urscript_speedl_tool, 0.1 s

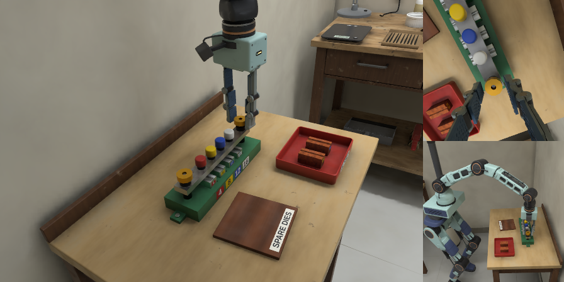R 40 368 642, 0 100 0, -74 0 67, 40. Base. Camera 465, -4 56 83, 100 7 0

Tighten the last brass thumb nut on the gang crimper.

speedl(in_tool([-0.004, -0.001, 0.003, 0.01, -0.01, -2.15]), a=5)
rq_move(181)
set_base([0.000, 0.000, 0.00])
